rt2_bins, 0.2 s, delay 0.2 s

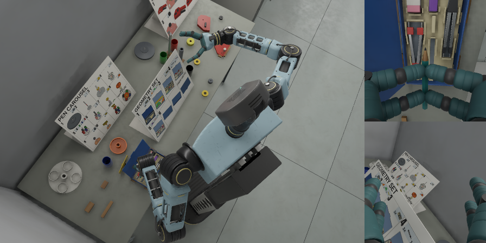R 521 -199 393, 35 93 -8, 87 -29 41, 112, tips 19 -66 131, 19 66 131, -19 66 131, -19 -66 131. L 218 279 80, 5 3 -100, -93 -37 -6, 0, tips 19 7 108, 19 -7 108, -19 -7 108, -19 7 108. Base. Camera -27 409 1560, 21 -28 -93, -63 -77 9

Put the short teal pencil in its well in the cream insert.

0 128 128 128 128 128 128 0 128 128 128 128 128 128 128 128 128 128 128 128 127 128 126 128 128 128 255 128 128 128 128 128 128 128 128 128 128 128 128 128 128 128
